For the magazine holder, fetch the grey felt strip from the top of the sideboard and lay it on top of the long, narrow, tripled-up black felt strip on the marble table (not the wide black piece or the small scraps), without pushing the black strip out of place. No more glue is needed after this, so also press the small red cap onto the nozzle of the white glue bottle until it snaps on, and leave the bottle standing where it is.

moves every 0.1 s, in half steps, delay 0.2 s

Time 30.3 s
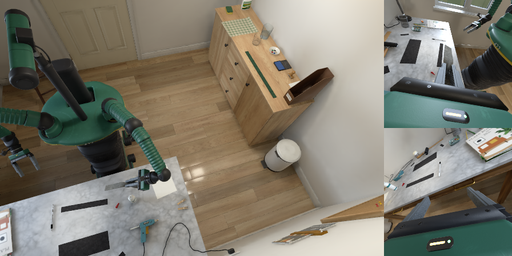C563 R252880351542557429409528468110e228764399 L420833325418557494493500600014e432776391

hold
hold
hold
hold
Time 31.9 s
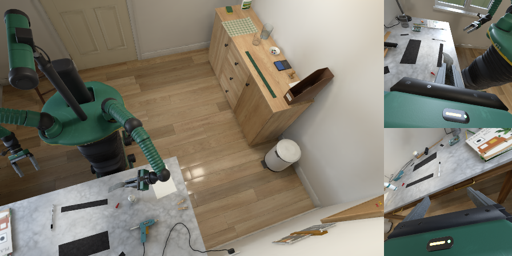C563 R251880351543557430410529468110e227764399 L419833325418557494493500600014e431776391

hold
hold
hold
hold
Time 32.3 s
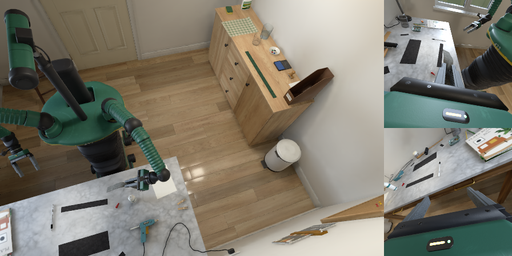C563 R251880351543557430410529468110e227764399 L419833325418557494493500600014e431776391

hold
hold
hold
hold
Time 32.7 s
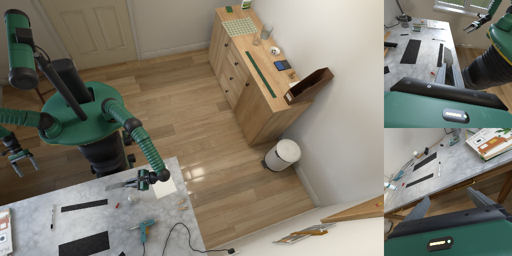C563 R251880351543557430410529468110e227764399 L419833325418557494493500600014e431776391

hold
hold
hold
hold
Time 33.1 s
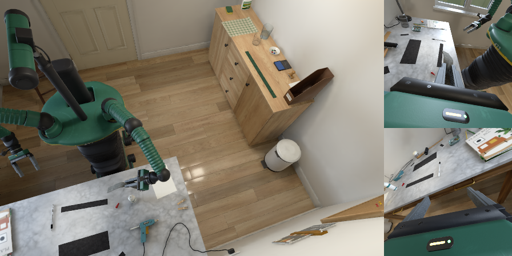C563 R251880351543557430410529468110e227764399 L419833325418557494493500600014e431776391

hold
hold
hold
hold
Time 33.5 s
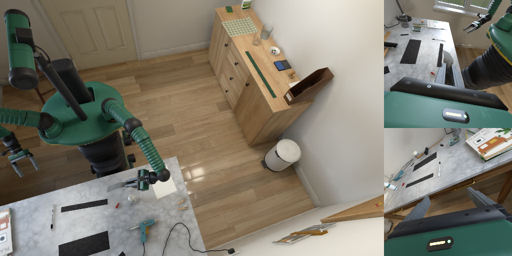C563 R251880351543557430410529468110e227764399 L419833325418557494493500600014e431776391

hold
hold
hold
hold
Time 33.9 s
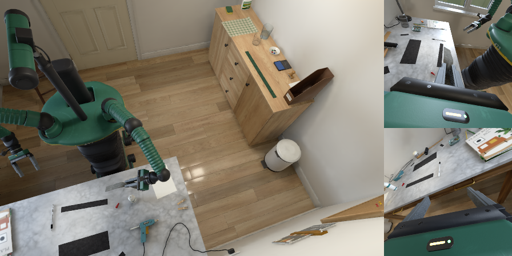C563 R251880351543557430410529468110e227764399 L419833325418557494493500600014e431776391

hold
hold
hold
hold
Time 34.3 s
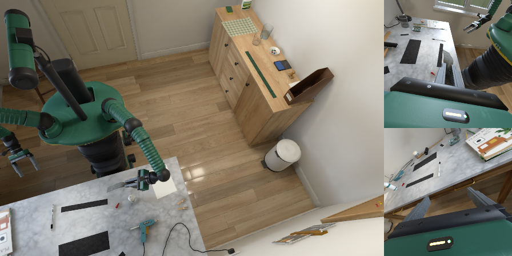C563 R251880351543557430410529468110e227764399 L419833325418557494493500600014e431776391

hold
hold
hold
hold
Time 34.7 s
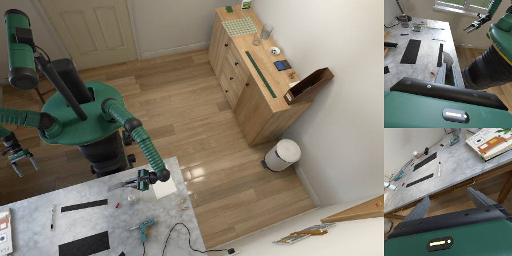C563 R251880351543557430410529468110e227764399 L419833325418557494493500600014e431776391

hold
hold
hold
hold
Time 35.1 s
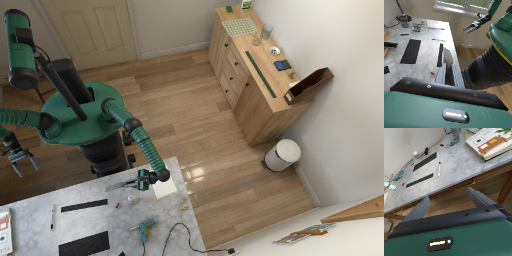C563 R251880351543557430410529468110e227764399 L419833325418557494493500600014e431776391

hold
hold
hold
hold
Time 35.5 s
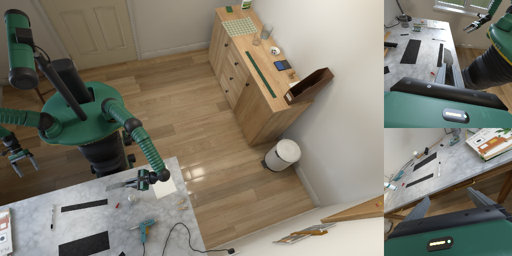C563 R251880351543557430410529468110e227764399 L419833325418557494493500600014e431776391

hold
hold
hold
hold
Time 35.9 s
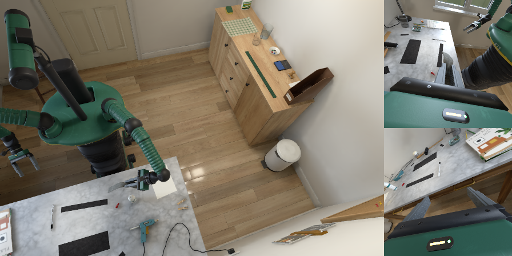C563 R251880351543557430410529468110e227764399 L419833325418557494493500600014e431776391

hold
hold
hold
hold
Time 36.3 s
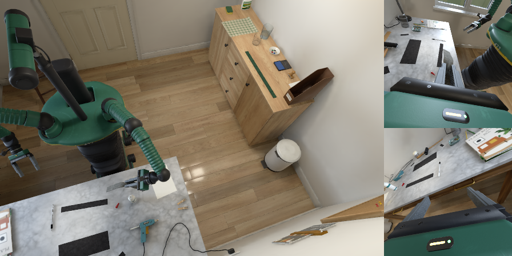C563 R251880351543557430410529468110e227764399 L419833325418557494493500600014e431776391

hold
hold
hold
hold
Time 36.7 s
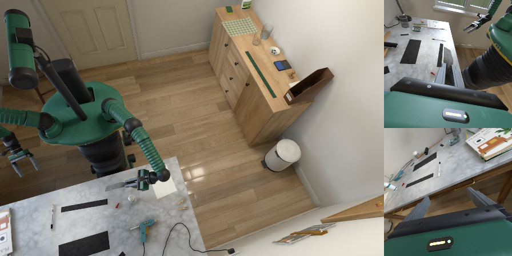C563 R251880351543557430410529468110e227764399 L419833325418557494493500600014e431776391

hold
hold
hold
hold
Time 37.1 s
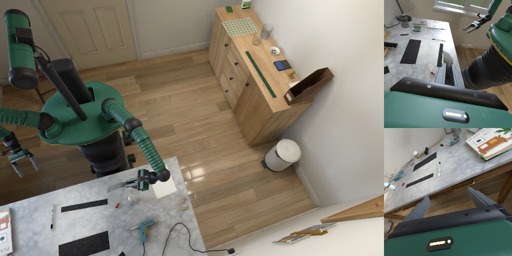C563 R251880351543557430410529468110e227764399 L419833325418557494493500600014e431776391

hold
hold
hold
hold
